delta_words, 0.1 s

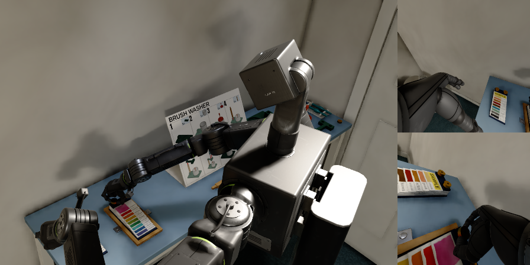R -225 1112 1079, 0 100 0, -97 0 26, 10, tips 14 23 91, 15 54 92, 5 37 53, -8 36 47, -19 35 43. L -272 826 692, 14 81 57, 98 -18 2, 81, tips 12 11 103, 20 -89 104, 5 -90 106, -8 -34 55, -18 -33 50. Base. Camera 1157, 5 58 81, 100 -8 0

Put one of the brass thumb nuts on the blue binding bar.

R down 5 tipaway 0 close 10t500504498i501493497m500500501r500500500l500500500 L right 0t500499500i500500500m500500500r500500500l500500500 B500500500
